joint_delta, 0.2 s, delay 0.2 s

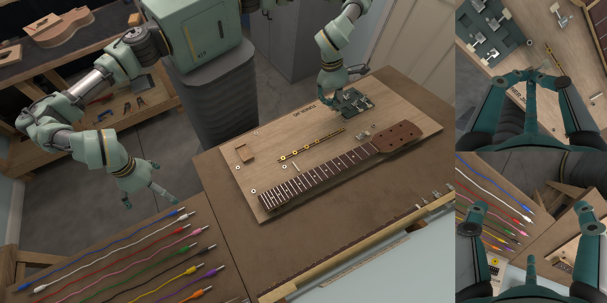R joints 89 74 -80 109 -129 121 84, 419 -423 167, 1 0 -100, 0 100 0, 142, tips 0 -82 147, 71 41 147, -71 41 147. L joints 89 51 -92 120 -141 109 20, 475 258 112, 22 12 -97, 95 -27 18, 3, tips 0 8 146, 9 -5 146, -9 -5 146. Torso joints 397. Base. Camera 795 -282 739, -51 17 -84, 53 83 -16

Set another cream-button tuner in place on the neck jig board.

R500499500498500500499500 L462581476492420454522497t500494497i493504496m507504496 B500500500
